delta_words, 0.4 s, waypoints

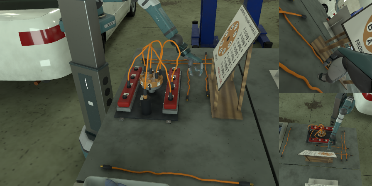R 285 754 1323, -1 96 -27, 97 -5 -24, 17, tips 15 24 124, 15 68 125, 6 44 75. Base. Camera 1660, -4 55 84, 100 7 0

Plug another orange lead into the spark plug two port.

R left 55 down 4 near 155 tipnear 12 ccw 4 tipleft 8 open 1t500501501i500500500m500500500 B500500500
